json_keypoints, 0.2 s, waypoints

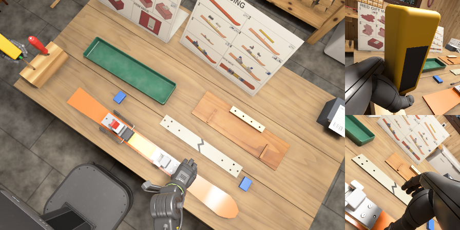R 493 -319 152, 0 0 -100, 100 0 0, 74, tips 13 -4 105, 18 83 105, 3 83 106, -11 83 102, -23 81 89. L 482 413 166, -9 -83 -55, -99 10 0, 23, tips 13 -23 104, 18 -59 105, 3 -58 105, -10 -56 102, -23 -57 92. Base. Camera 475 -282 972, 20 12 -97, 58 -81 2
{"right": {"points": [493.2, -319.0, 272.4, 445.8, -319.2, 152.5, 540.2, -318.9, 152.3], "thumb": [12.6, -4.3, 104.6], "index": [17.9, 82.5, 105.3], "middle": [3.3, 82.9, 105.5], "ring": [-10.9, 83.1, 102.0], "little": [-22.7, 80.9, 89.3]}, "left": {"points": [491.7, 512.2, 232.6, 460.2, 414.9, 166.3, 502.8, 410.5, 166.4], "thumb": [13.3, -23.0, 103.9], "index": [17.8, -58.7, 105.1], "middle": [3.0, -58.2, 104.6], "ring": [-10.5, -55.5, 101.6], "little": [-23.0, -56.6, 92.1]}, "base": [0.0, 0.0, 0.000]}

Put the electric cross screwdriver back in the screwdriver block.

{"right": {"points": [493.3, -319.6, 272.1, 445.9, -319.5, 152.2, 540.2, -319.2, 152.0], "index": [17.9, 83.1, 105.4], "middle": [3.3, 83.3, 105.5], "ring": [-10.9, 83.3, 102.0], "little": [-23.5, 82.9, 88.3]}, "left": {"points": [491.7, 511.7, 232.7, 463.7, 414.1, 166.3, 499.4, 410.4, 166.4], "thumb": [13.1, -30.7, 101.9], "index": [17.9, -54.8, 104.1], "middle": [3.0, -56.2, 104.6], "ring": [-10.5, -56.6, 101.6], "little": [-22.9, -56.5, 92.1]}, "base": [0.0, -0.1, 0.000]}
